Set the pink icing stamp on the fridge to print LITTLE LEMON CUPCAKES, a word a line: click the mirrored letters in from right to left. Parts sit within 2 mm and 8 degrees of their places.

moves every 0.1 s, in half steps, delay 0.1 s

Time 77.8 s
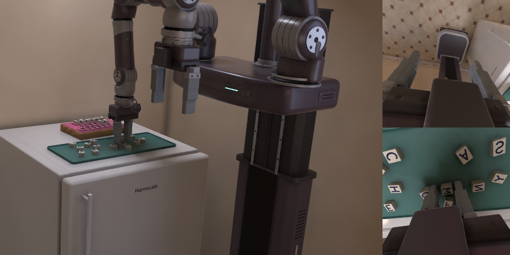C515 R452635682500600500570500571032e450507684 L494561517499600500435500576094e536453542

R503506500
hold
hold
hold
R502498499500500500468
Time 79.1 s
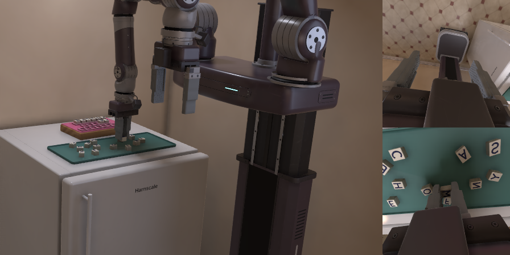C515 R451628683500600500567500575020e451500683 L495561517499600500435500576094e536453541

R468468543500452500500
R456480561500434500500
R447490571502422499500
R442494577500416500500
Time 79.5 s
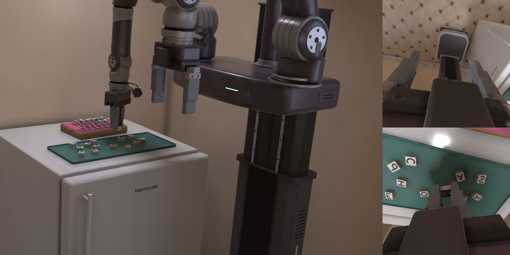C515 R442623695500600500529500596020e452497684 L495561517499600500435500576094e536453542

R440496579500412500500
R440498579501412502500
R443500579503412500500
R446500574503418500500
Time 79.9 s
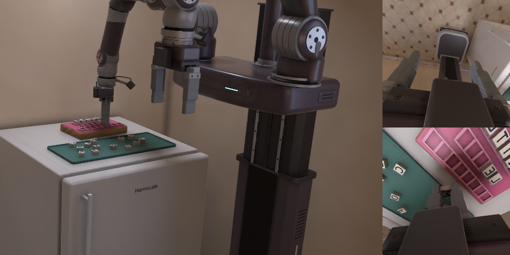C515 R429623711500600499467501594020e452504688 L495561517499600500435500576094e536453541

R455502562503430500500
R465502546501446502500
R477502529501466502500
R488502514501482502500
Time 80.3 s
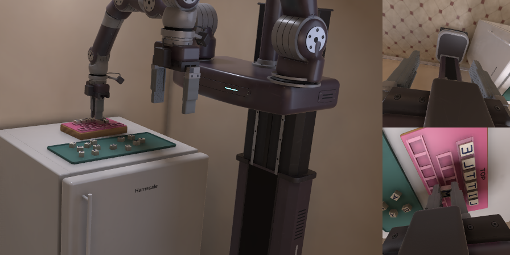C515 R421624722500600499432501574020e451512690 L495561517499600500435500576094e536453541

hold
R503498500500498500500
hold
hold
R502506499
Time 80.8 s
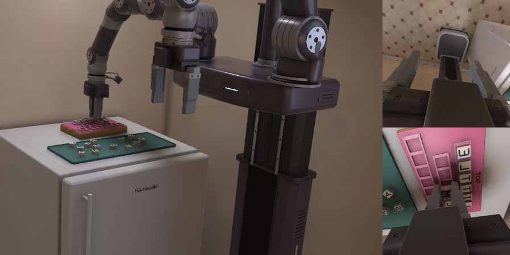C515 R421624722500600500430500571020e451513690 L495561517499600500435500576094e536453541

R503514498
R503516498
R502514499501498502500
R502510499
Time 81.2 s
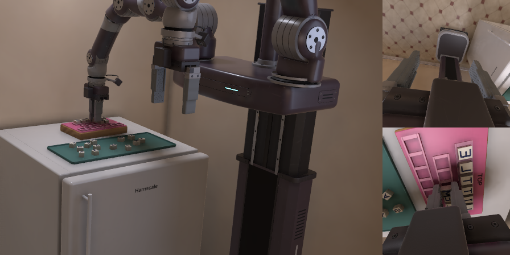C515 R421627722500600500430500571020e451516690 L495561517499600500435500576094e536453541

R502508499
R502506499
hold
hold
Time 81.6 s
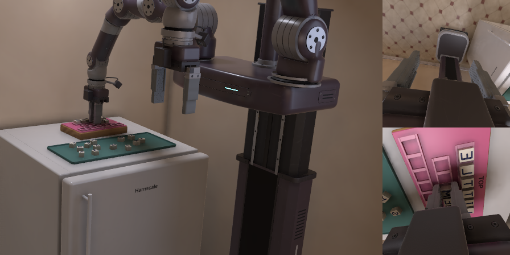C515 R420629722500600500429500571020e451517690 L495561517499600500435500576094e536453541

hold
R503504500
R503510500
R504514499
R503516498
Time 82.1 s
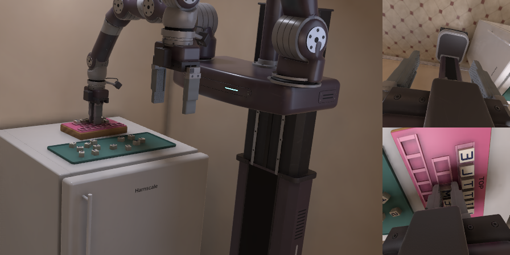C515 R420629722499600500429499571020e451518690 L495561517499600500435500576094e536453541

hold
R504516499
hold
hold
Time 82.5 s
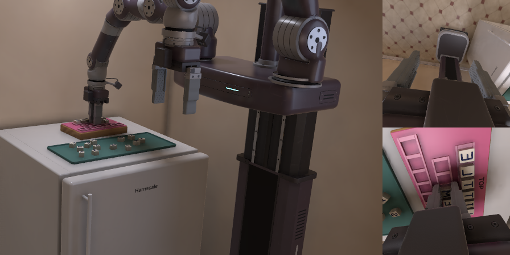C515 R420629722499600500429500571020e451518690 L495561517499600500435500576094e536453542

R504512499
R504506499
R504504499
R504500499502500499510
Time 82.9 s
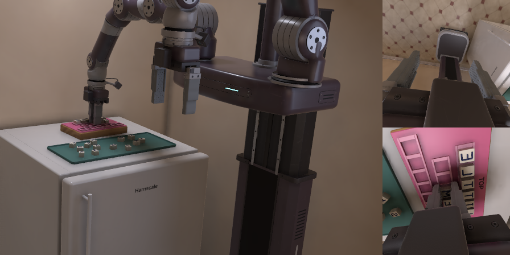C515 R420629722499600500429500571020e451518690 L495561517499600500435500576094e536453542

R504500499502500499508
hold
hold
R502494499
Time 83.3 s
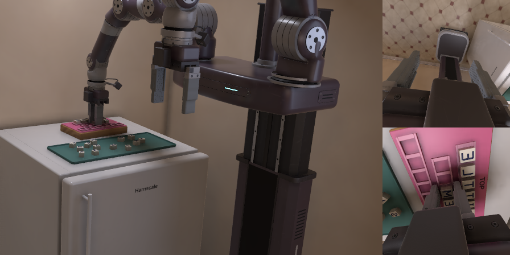C515 R421630722500600500429500571028e451518690 L495561517499600500435500576094e536453542

R502480499
R502466496500502500508
R507468487500510500500
R516480472498522501500
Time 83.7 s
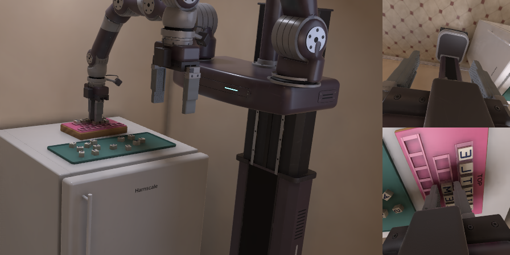C515 R421625721500600500432500573028e451512690 L495561517499600500435500576094e536453541

R529490446498542501500
R540494422500560500500
R550496399500576500500
R557498385498588501500
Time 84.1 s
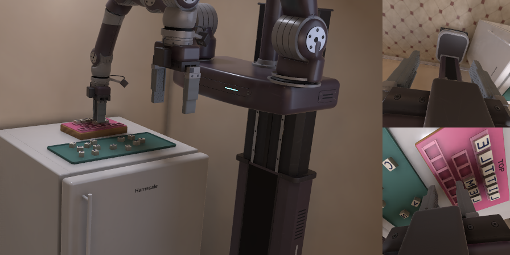C515 R428624706500600501466499594036e450503685 L495561517499600500435500576094e536453541

R560502380497592500500
R560506383497592500500
R551508398497582500500
R544510414497566500500
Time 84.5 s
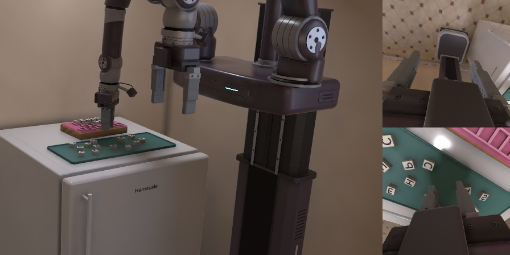C515 R440625683500600500528500596036e447498677 L495561517499600500435500576094e536453542

R532510441499546498500
R518506465498528501500
R510502484498512501500
hold
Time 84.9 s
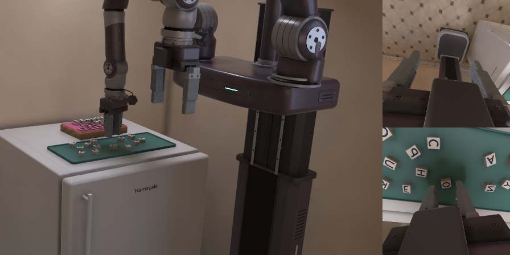C515 R444626674500600500550500587036e446499674 L494561517499600500435500576094e536453542

R502498499500500500500
hold
hold
R503514500
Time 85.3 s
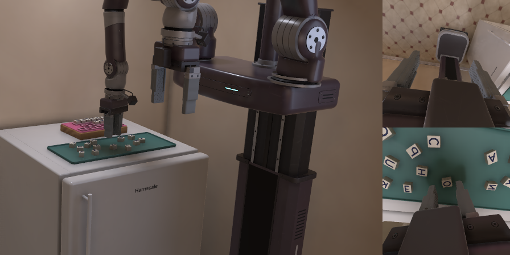C515 R444626674500600500550500586036e445499673 L495561517499600500435500576094e536453542

R503528500
R504536499
R502534499
R502526499
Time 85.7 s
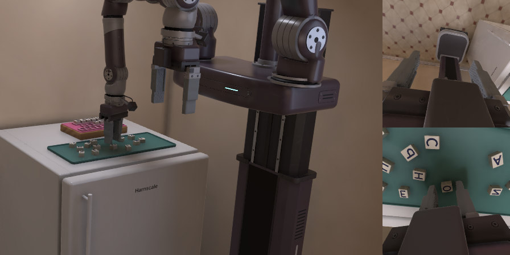C515 R444634674500600500550500587036e444506674 L494561517499600500435500576094e536453542

R502516499
R503506500
hold
hold
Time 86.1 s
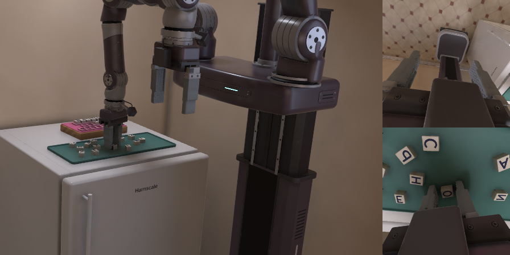C515 R444636674500600500550500587036e444508675 L495561517499600500435500576094e536453541

hold
R502498499500500500464
hold
hold
hold
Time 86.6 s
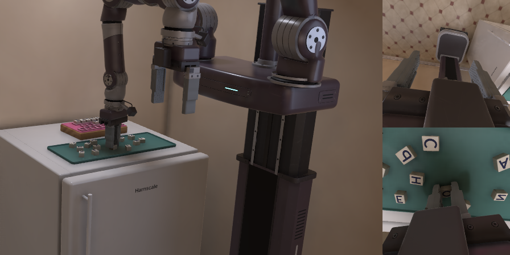C515 R444636674500600500550500587020e444508675 L495561517499600500435500576094e536453541

R503486500
R503466500
R499452506500496500500
R491450515500486500500
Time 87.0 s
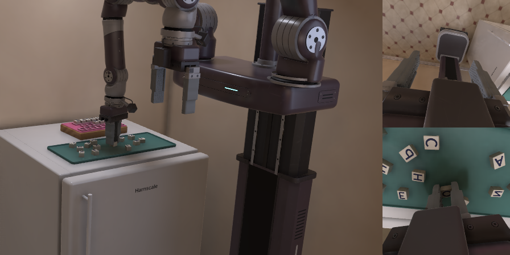C515 R444629675500600500548500588020e445503674 L495561517499600500435500576094e536453541

R479458535500468500500
R463470560500448500500
R449480584500430500500
R439488600500418500500
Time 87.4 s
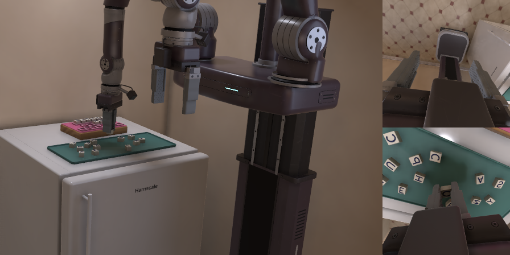C515 R435623689500600499510501600020e448497678 L495561517499600500435500576094e536453542

R432494608502410499500
R434498609503406500500
R439500600503412500500
R448502585503426500500
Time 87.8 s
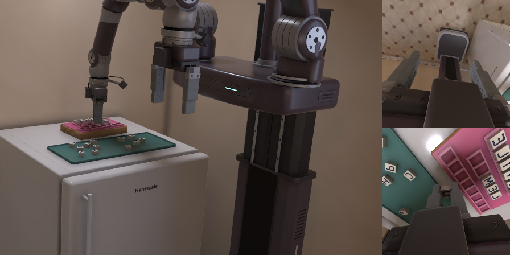C515 R423623708501600499455501589020e449505685 L495561517499600500435500576094e536453541

R462504564503444500500
R475502543501462502500
R487502523501478502500
R496500508
